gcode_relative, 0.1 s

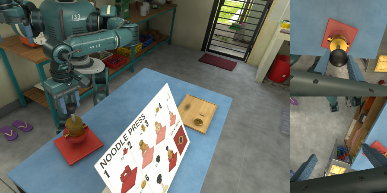R 326 -133 349, 0 0 -100, 0 100 0, 110. L 571 122 213, 0 0 -100, 73 -68 0, 40. Base. Camera 1084 329 662, -79 8 -61, 5 100 7

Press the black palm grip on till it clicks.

T2 G91 G1 X0.1 Y0.1 Z-4.2 A0.0 B0.0 C0.0 S1.0
